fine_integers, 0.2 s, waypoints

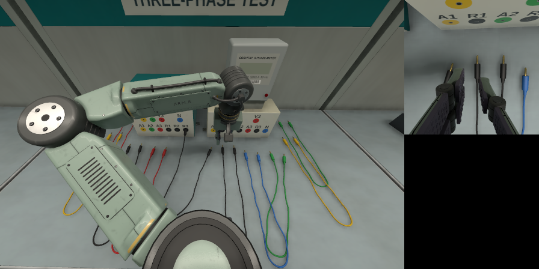R 595 -81 96, 21 -1 -98, -6 -100 -1, 19. Base. Head 0 46. Camera 236 0 488, 70 0 -72, 0 -100 0
59548,-8095,9642,31214,-991,3306,1925,0,0,0,-12,8000

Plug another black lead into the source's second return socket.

59247,-9095,9642,31170,-989,3276,1926,23,-1,-2,-17,8001
